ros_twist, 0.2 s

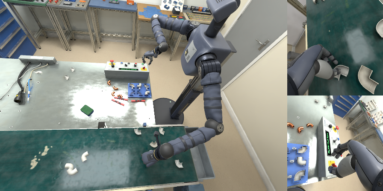R 400 -105 276, -1 1 -100, 91 -42 -1, 31, tips 15 24 125, 24 70 126, 7 70 125, -10 40 66, -21 40 59. L 368 648 153, -21 -8 -97, -92 -32 22, 4, tips 15 -33 124, 16 -61 126, 7 -44 74, -10 -41 66, -21 -39 59. Base. Camera 506 752 1011, -9 -56 -83, -99 -2 13

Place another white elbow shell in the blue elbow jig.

right_twist: {linear: {x: 0.000, y: 0.000, z: 0.000}, angular: {x: 0.00, y: 0.00, z: 0.00}}
right_gripper: {position: 0.031}
right_thumb: {thumb_x: 0.000, thumb_y: 0.000, thumb_z: 0.000}
right_index: {index_x: 0.000, index_y: 0.000, index_z: 0.000}
right_middle: {middle_x: 0.000, middle_y: 0.000, middle_z: 0.000}
right_ring: {ring_x: 0.000, ring_y: 0.000, ring_z: 0.000}
right_little: {little_x: 0.000, little_y: 0.000, little_z: 0.000}
left_twist: {linear: {x: 0.000, y: 0.001, z: -0.011}, angular: {x: 0.00, y: 0.00, z: 0.00}}
left_gripper: {position: 0.000}
left_thumb: {thumb_x: 0.000, thumb_y: -0.013, thumb_z: 0.000}
left_index: {index_x: 0.003, index_y: 0.021, index_z: 0.000}
left_middle: {middle_x: 0.000, middle_y: 0.000, middle_z: 0.000}
left_ring: {ring_x: 0.000, ring_y: 0.000, ring_z: 0.000}
left_little: {little_x: 0.000, little_y: 0.000, little_z: 0.000}
cmd_vel: {linear: {x: 0.000, y: 0.000}, angular: {z: 0.00}}
